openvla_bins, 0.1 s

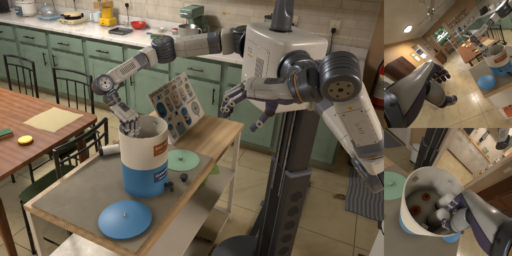R -249 20 1358, -3 87 49, 92 22 -33, 12, tips 14 28 124, 15 66 126, 7 44 72, -10 40 64, -21 39 58. L 113 -23 749, -40 70 59, 81 57 -13, 50, tips 15 -14 125, 21 -79 125, 4 -79 125, -13 -80 121, -27 -82 110. Base. Camera 1776, 3 -87 -49

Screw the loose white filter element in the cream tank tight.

128 128 128 127 164 149 0 128 128 128 128 128 128 128 128 128 128 129 127 128 128 128 128 128 128 128 128 128 132 128 128 128 128 128 128 128 128 128 128 128 128 128 128 128 128 128 128
